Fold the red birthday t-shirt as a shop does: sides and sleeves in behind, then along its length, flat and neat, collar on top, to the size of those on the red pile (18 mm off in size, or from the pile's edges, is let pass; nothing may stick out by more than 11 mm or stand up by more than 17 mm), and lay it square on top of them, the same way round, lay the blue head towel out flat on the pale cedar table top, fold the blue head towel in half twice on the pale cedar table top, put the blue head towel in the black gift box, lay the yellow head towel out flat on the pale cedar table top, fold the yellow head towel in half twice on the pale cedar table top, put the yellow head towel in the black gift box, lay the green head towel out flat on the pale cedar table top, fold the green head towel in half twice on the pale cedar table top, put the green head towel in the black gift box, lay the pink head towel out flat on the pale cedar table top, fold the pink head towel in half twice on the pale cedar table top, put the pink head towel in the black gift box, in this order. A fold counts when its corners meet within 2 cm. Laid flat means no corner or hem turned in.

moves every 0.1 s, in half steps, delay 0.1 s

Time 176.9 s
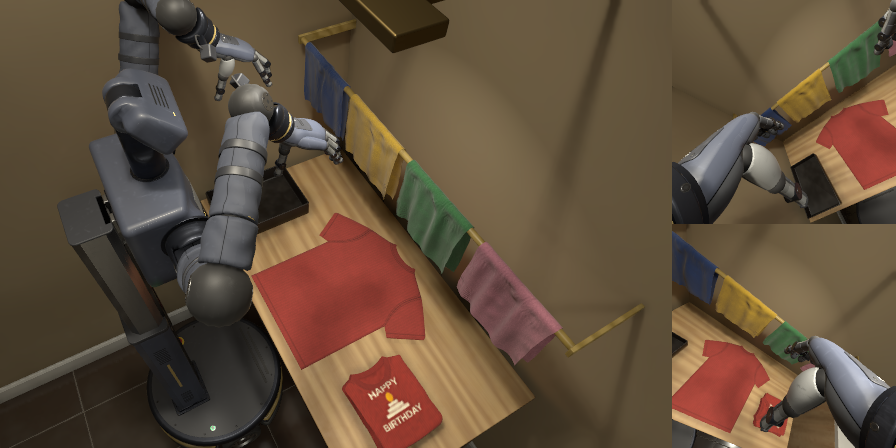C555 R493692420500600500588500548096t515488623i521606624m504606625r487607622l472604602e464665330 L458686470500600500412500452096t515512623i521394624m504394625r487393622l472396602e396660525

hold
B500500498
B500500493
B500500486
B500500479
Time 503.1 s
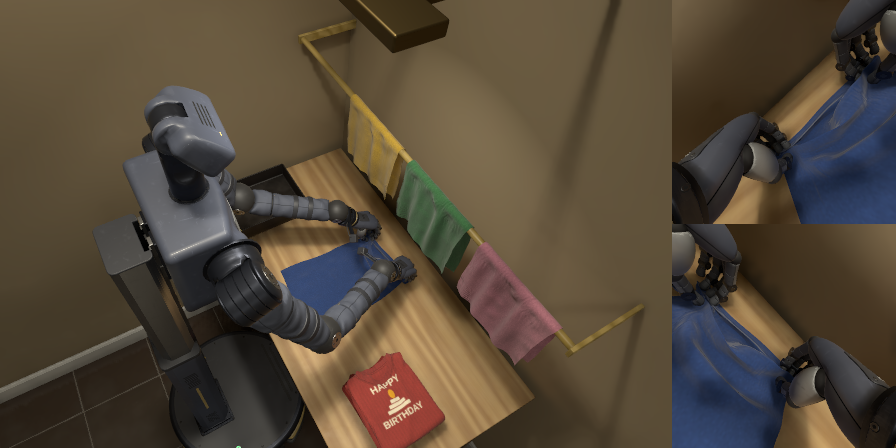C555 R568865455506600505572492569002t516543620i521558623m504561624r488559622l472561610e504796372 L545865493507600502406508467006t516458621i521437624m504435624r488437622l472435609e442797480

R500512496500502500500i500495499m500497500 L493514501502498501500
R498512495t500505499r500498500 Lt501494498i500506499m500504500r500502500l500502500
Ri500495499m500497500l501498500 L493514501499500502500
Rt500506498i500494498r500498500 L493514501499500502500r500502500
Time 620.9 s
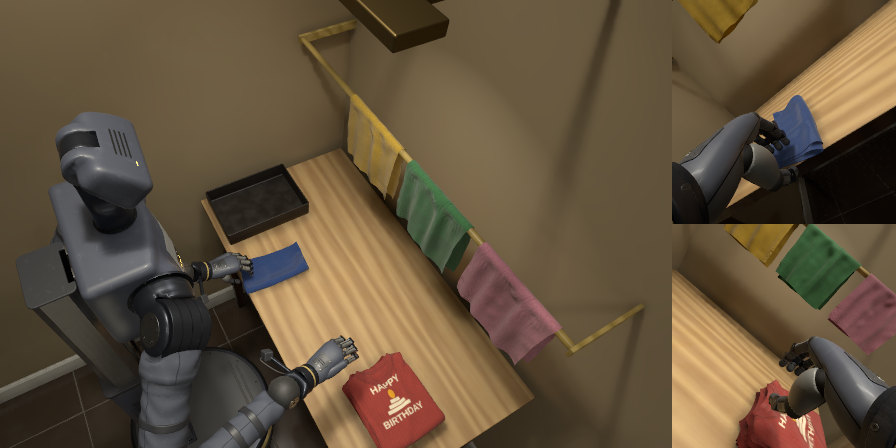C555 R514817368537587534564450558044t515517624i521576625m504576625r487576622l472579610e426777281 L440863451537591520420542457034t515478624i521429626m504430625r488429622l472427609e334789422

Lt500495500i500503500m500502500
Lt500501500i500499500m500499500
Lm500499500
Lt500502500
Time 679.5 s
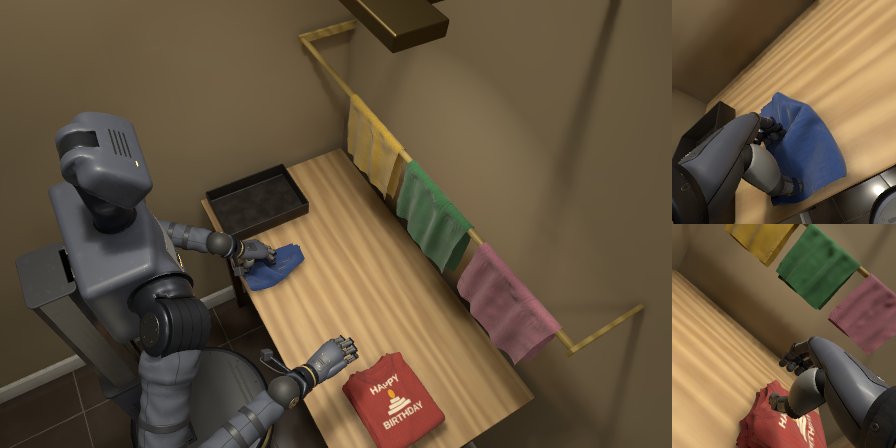C555 R514817368537587534564450558044t515517624i521576625m504576625r487576622l472579610e426777281 L453864461501600500412501453080t515501625i521405626m504407625r487406622l472407608e352798461

hold
Lt501500500m500496500l500497499
Lt500496501m500498501
L500500500t500495501m500499501
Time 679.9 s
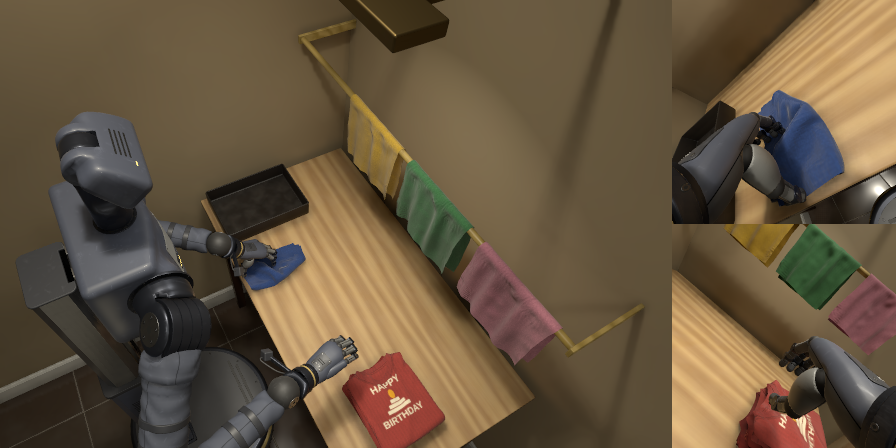C555 R514817368537587534564450558044t515517624i521576625m504576625r487576622l472579610e426777281 L452864461501600500412501453088t515506623i521405625m504401624r487404622l473405607e352798461

Lm500500501
Lm500501501
Lm500502501
hold
Lm500502500
Lm500503500
L498500499
Lm500503500
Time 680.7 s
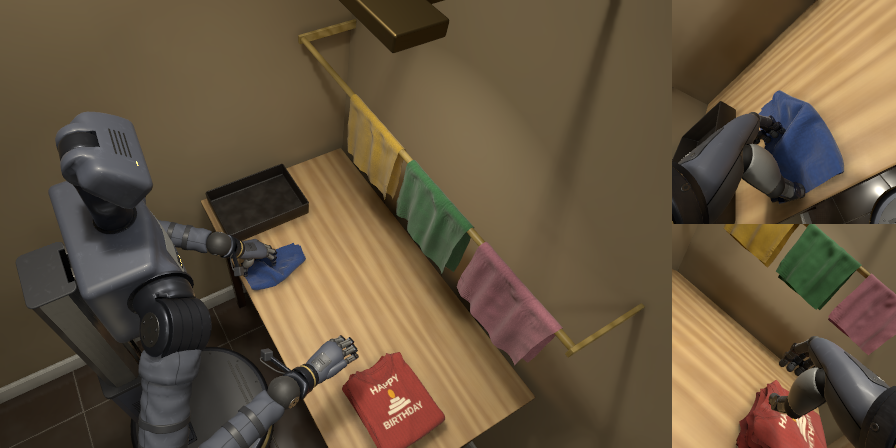C555 R514817368537587534564450558044t515517624i521576625m504576625r487576622l472579610e426777281 L453864461501600500412501453084t515502624i521405625m504402625r487404622l472404606e352798461

hold
Lm499503500
hold
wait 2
L500492500
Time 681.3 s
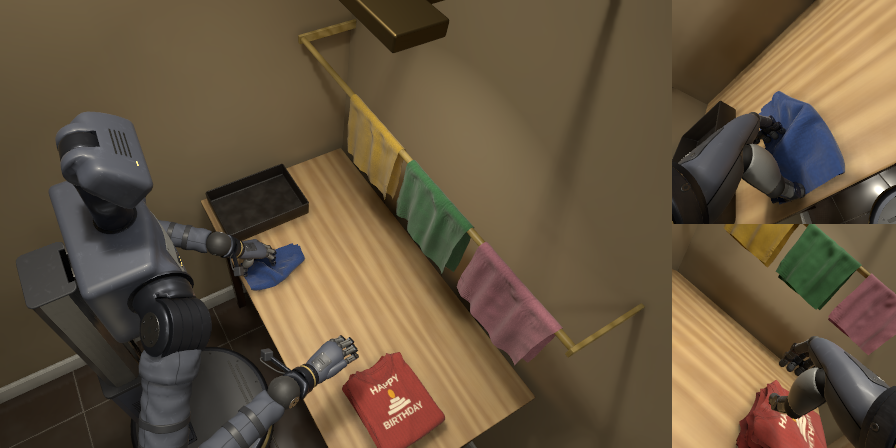C555 R514817368537587534564450558044t515517624i521576625m504576625r487576622l472579610e426777281 L452864461501600500412501453082t515502624i521405625m503405625r487404622l472404606e352798461

L500484500m501501500
L500476500
L500470500t500498500i500501500r500501500l500501500
L500470500502500496500
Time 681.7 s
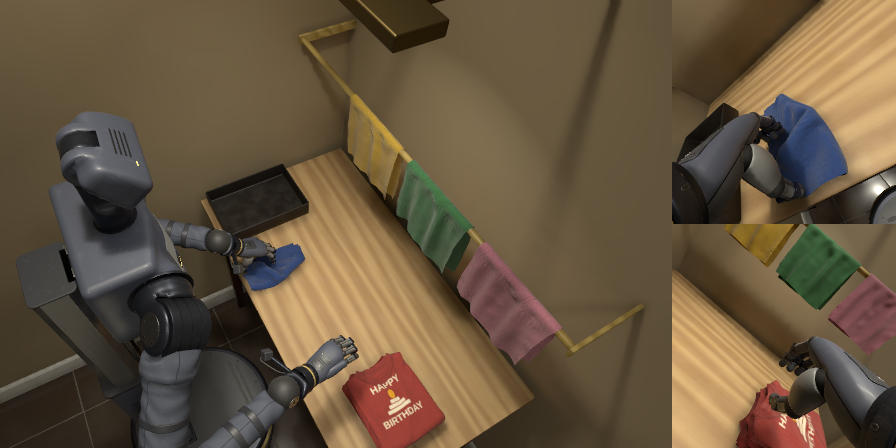C555 R514817368537587534564450558044t515517624i521576625m504576625r487576622l472579610e426777281 L452860461501600500412501453082t515502624i521405625m504406625r487404622l472404606e351798461

L498474499503500495500t500496500i500504500m500503500r500504500l500503501
L497478496504500491500t500494501i500505501m500502500
L495484496507500490500t500496500i500505500m500503500l499501500
L493488492507500490500t500496500i500503500m500501500r500504500
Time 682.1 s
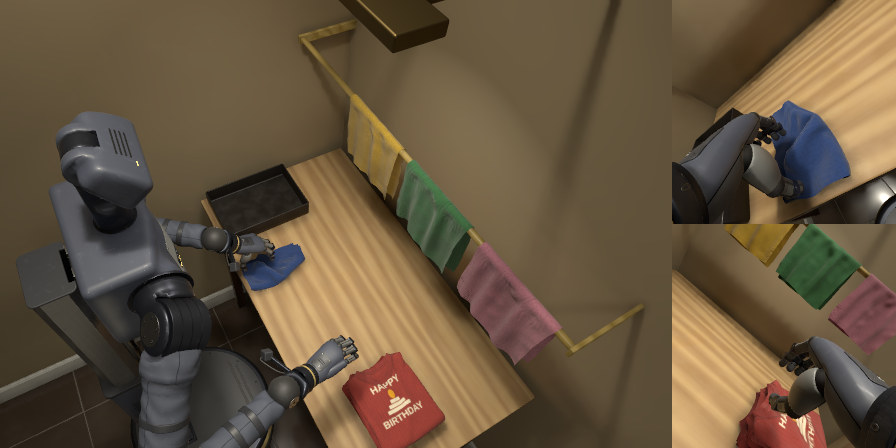C555 R514817368537587534564450558044t515517624i521576625m504576625r487576622l472579610e426777281 L452854461507600503412507453072t515496625i521410626m504408625r487408622l473411609e348797460

L492490489506500487500t500492500i500504500m500502500r500506500l499501500
L491492487506500487500t499500500i500501500m500501500
L488494488506500487500t500495500i500504500m500503500r500505500l500501499
L486498487506500487500t500498500m500503500l500498499
